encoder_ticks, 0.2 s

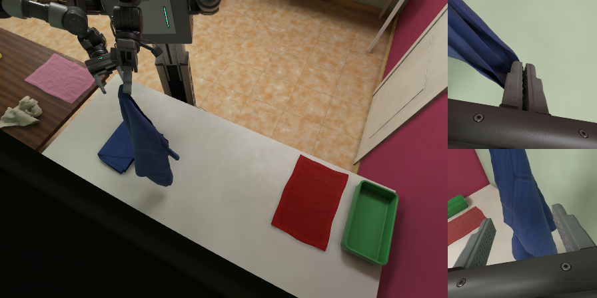R joints 125 28 -113 141 -48 -59 -14, 532 -79 568, 85 46 -26, 47 -88 0, 70. L joints 135 5 -108 88 -69 -22 97, 685 47 724, 93 0 -37, 36 26 90, 3. Torso joints 914. Base. Camera 1158 307 1272, -45 2 -89, 2 100 1
3475,2365,759,3655,1498,1380,1885,70,3589,2110,821,3049,1263,1801,3152,3,914,0,0,2048

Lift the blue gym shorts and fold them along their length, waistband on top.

3476,2364,758,3656,1497,1379,1888,70,3590,2110,822,3051,1263,1799,3155,2,914,0,0,2048
